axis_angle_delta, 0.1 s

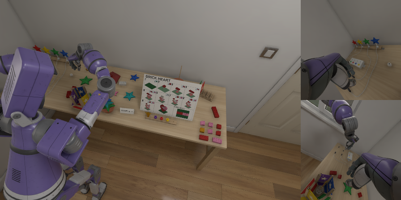R 549 125 1086, 0 9 -100, 7 99 9, 12, tips 15 33 125, 23 60 126, 7 60 126, -10 40 66. L 504 420 1001, 3 6 -100, -45 -89 -7, 12, tips 15 -33 124, 23 -60 125, 7 -61 125, -10 -40 66. Base. Camera -113 -616 1909, 57 18 -80, 33 -95 2

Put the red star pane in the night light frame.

right position: 0.0 0.0 0.0; gripper: 1.2; thumb: 0.0 0.0 0.0; index: 0.0 0.0 0.0; middle: 0.0 0.1 0.0; ring: 0.0 0.0 -0.1
left position: 0.0 0.0 0.0; gripper: 1.2; thumb: 0.0 0.0 0.0; index: 0.0 0.0 0.0; middle: 0.0 0.0 0.0; ring: 0.0 0.0 0.0
base: 0.9 -1.6 -0.3
